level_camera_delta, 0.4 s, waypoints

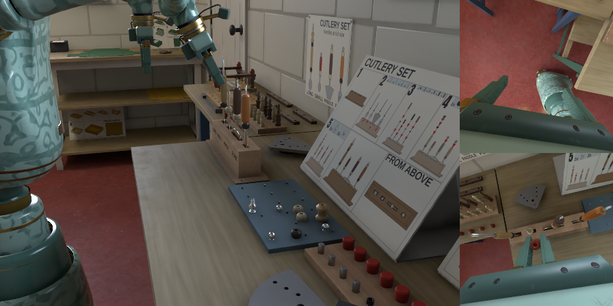R -30 200 1125, 44 89 10, 23 -1 -97, 16. L -260 212 1430, 0 100 0, 24 0 -97, 110. Base. Camera 402, 0 33 94, 100 1 0

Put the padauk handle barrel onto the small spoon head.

R505493523500498500484 L500500500500500500500 B500500500
